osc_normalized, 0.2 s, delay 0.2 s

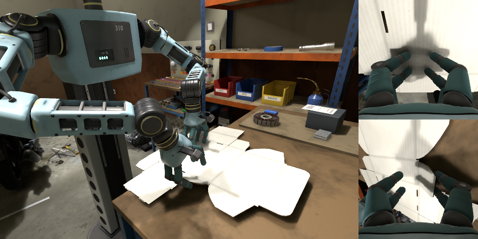R 488 -81 910, 16 45 -88, -7 -88 -47, 59, tips 19 -37 131, 19 38 131, -19 37 131, -19 -37 131. L 376 133 866, 10 -2 -99, -13 -99 1, 36, tips 18 30 130, 19 -22 129, -19 -21 129, -19 21 129. Base. Camera 742 -449 1257, -56 73 -39, 80 59 -6

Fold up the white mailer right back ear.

[0.031, 0.145, 0.044, 0.006, 0.020, -0.001, -0.03, 0.000, 0.000, 0.000, 0.000, 0.000, 0.000, 0.000, 0.000, 0.000, 0.000, 0.000, 0.000, 0.004, -0.002, 0.001, -0.001, 0.021, 0.001, 0.06, -0.001, 0.011, 0.005, 0.000, -0.010, 0.002, 0.000, -0.009, 0.000, 0.000, 0.008, 0.000, 0.000, 0.000, 0.000]
